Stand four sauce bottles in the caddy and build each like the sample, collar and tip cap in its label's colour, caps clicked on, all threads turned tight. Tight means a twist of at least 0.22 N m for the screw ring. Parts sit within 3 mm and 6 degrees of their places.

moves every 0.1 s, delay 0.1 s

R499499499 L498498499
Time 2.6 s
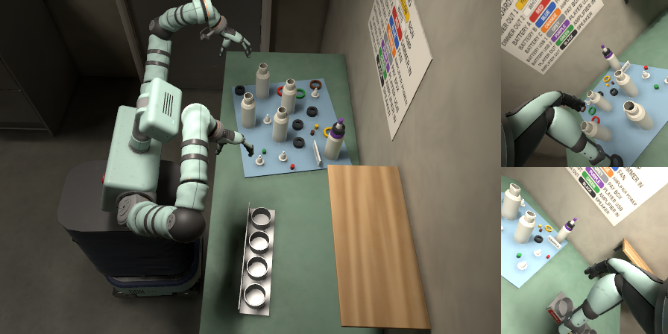C557 R490755427500600500600500502081t513490603i518589604m503590605e462728354 L490752534500600500400500498080t513510603i520411604m505410605e419751570

hold
Li501500500
Lm501500500
Li502500500m502500500
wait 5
R498495499 L498496499
R496487499500500499500e493488499 L496488499500500499500e492485498
R495480499e488477499 L495479499e484470496
R494473498e487472499 L493472499e478458492
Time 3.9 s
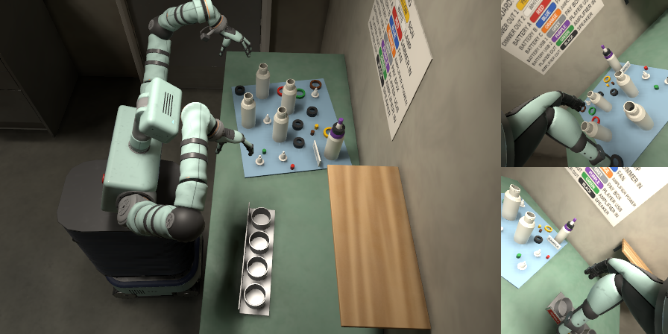C557 R490751427500600500600500502081t513490603i518589604m503590605e458722354 L490748534500600500400500498080t513510603i520411604m505410605e415745569

R496472498e489474500 L495473499e478455488
R500477499e492477500 L499477499500500499500e482459489
R502480499e493478500 L501480499e485463490
R502482499e493479499 L501481499e488465491
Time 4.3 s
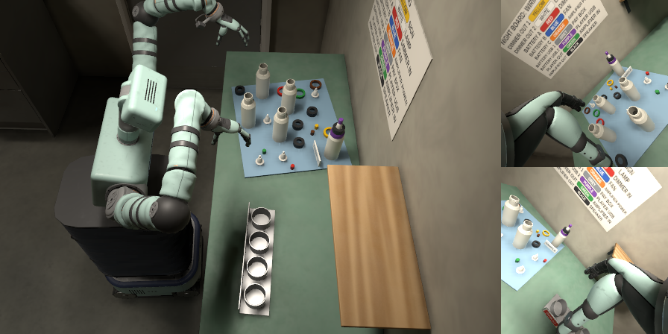C557 R488740427500600500600500502081t513490603i518589604m503590605e453711354 L488737534501600500400501498080t513510603i520411604m505410605e406726564

R500481499e494479500 L500481499e490466491
R499480499e494479500 L499480499500500500500e491465490
R500481499e494479500 L500480500e492466490
R501485499e496481500 L501484499e494469492
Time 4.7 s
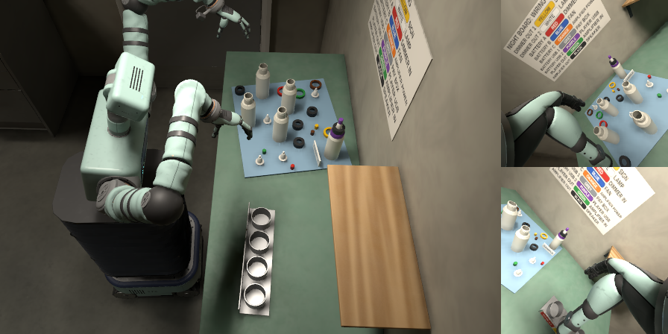C557 R489730427500600500600500502081t513490603i518589604m503590605e450701355 L489728534500600500400500498080t513510603i520411604m505410605e401711560

R502490499e498484499 L502490499500500500500e496473494
R502497499e500493499 L502497499e499485497
Re501500500
R500500499500500501500
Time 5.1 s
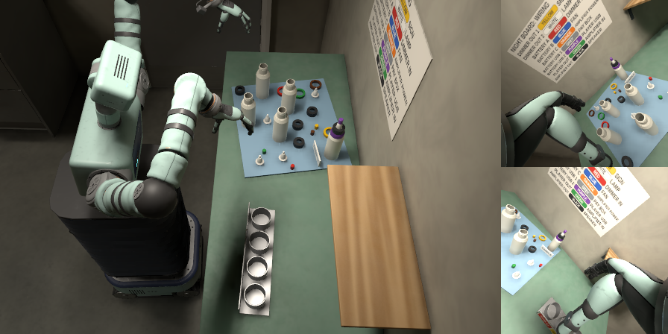C557 R490729427500600500600500502081t513490603i518589604m503590605e450697354 L490726534500600500400500498080t513510603i520411604m505410605e400704559

L499497500
hold
hold
R496499500501499500500
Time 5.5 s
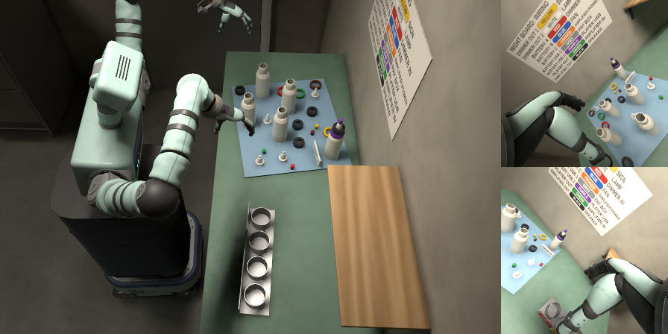C557 R490729427499600500600501502081t513490603i518589604m503590605e450697354 L490726535500600500400500498080t513510603i520411604m505410605e400704559

R496503503503497503500
R494507506504494507500
R491510509506492509500
R486513512509490512500e510514494
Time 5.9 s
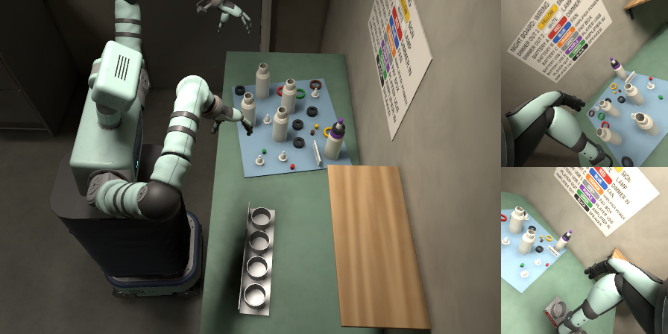C557 R487732431490599505599509511081t513490603i518589604m503590605e453700353 L490726535500600500400500498080t513510603i520411604m505410605e400704559

R482513515513487515500e511518492
R478511517517486518500e513523490
R474507518520485520500e514528487
R472500518524485522500e514532486
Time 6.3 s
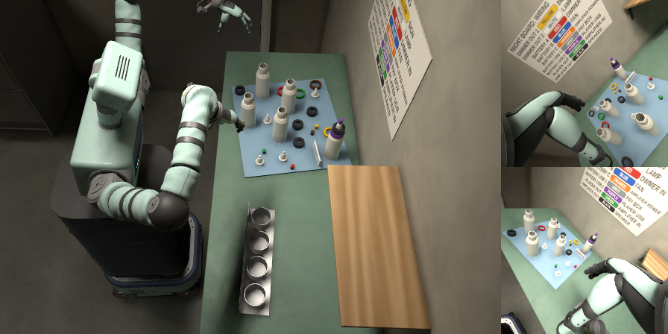C557 R479737438467592520591526532081t513490603i518589604m503590605e458710349 L490726535500600500400500498080t513510603i520411604m505410605e400704559

R471492516529487524500e512536484
R472482512533489526500e510540482
R477471506536492528500e507543481
R485460498539496530500e503546479 Le502502499
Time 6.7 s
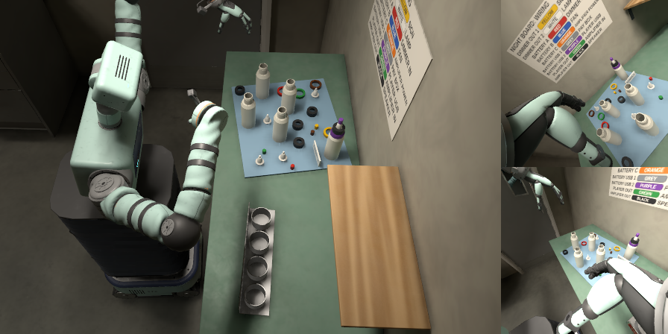C557 R465729446430552549569533564081t513490603i518589604m503590605e461725342 L490726535500600500400500498080t513510603i520411604m505410605e400704559

R497453489542501531500e499550478
R512448477542506533500e493548477
R526450464541510536500e488548478
R540456452540515538500e482548477
